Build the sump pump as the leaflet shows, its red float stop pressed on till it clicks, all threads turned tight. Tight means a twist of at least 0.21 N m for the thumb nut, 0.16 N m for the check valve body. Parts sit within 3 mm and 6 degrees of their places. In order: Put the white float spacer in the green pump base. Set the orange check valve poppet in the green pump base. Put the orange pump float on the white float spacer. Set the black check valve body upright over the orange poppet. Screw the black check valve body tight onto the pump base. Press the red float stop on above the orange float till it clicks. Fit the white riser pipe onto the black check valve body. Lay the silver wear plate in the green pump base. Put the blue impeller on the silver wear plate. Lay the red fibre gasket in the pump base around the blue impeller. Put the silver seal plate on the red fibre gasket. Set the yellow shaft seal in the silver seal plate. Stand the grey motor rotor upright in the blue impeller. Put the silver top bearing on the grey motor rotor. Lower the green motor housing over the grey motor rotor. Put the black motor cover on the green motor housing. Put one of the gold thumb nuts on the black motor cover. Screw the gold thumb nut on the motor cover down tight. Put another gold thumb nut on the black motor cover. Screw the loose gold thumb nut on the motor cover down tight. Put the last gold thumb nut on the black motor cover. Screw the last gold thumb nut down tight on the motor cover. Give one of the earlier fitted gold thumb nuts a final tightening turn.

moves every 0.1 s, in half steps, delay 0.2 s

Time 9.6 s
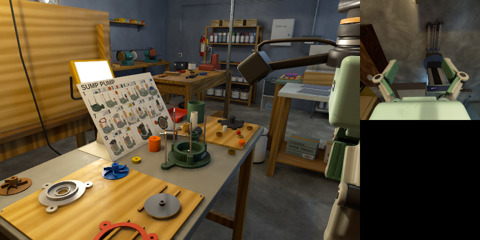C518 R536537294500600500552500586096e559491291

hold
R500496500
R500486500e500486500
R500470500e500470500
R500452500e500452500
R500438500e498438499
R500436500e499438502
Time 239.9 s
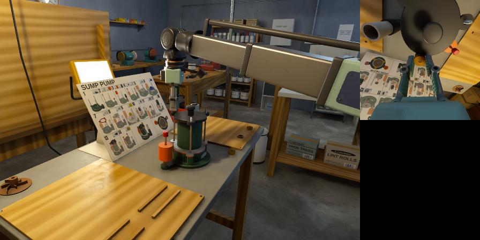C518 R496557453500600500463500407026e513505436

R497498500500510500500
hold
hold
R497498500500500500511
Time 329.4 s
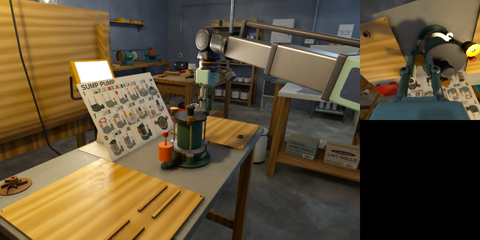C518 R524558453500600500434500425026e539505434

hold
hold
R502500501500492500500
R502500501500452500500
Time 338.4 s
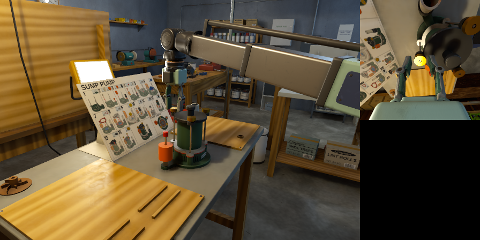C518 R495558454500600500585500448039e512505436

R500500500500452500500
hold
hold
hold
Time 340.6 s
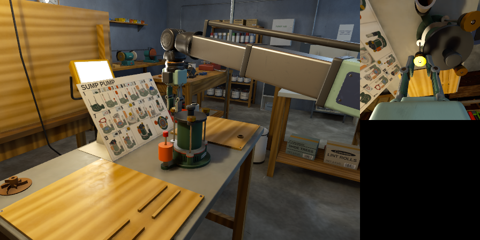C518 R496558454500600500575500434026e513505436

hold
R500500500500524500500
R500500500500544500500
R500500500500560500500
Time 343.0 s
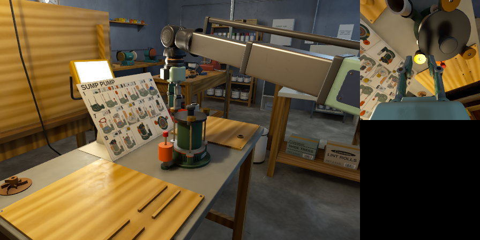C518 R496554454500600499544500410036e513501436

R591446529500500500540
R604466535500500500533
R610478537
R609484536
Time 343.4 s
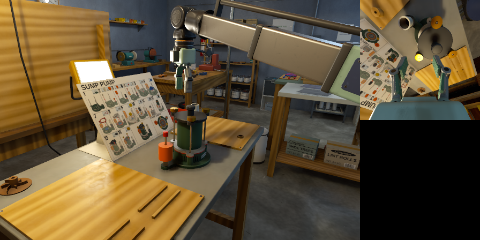C518 R508539457500600500544500410077e526488440

R604486535
R588488527
R567492521
R539496512
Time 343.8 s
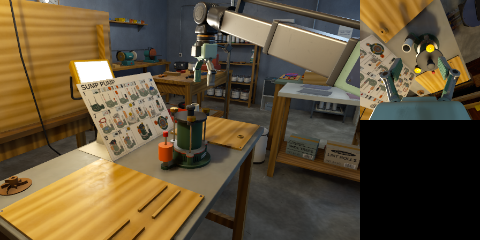C518 R524537463499600500544500410080e538487443

R518498506
hold
hold
hold
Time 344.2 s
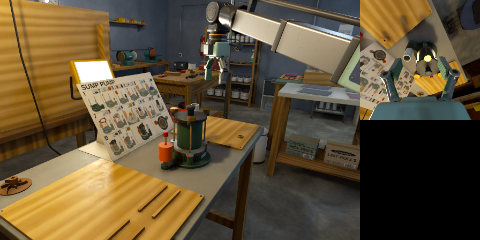C518 R533536466499600500544500410080e546486446

hold
hold
hold
hold
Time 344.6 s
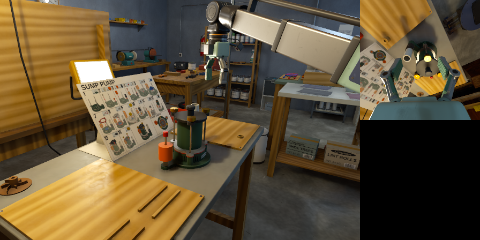C518 R533536466500600500544500410080e546486446

hold
hold
hold
hold
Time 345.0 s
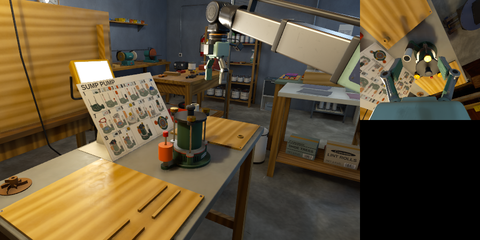C518 R533536466500600500544500410080e546486446

done
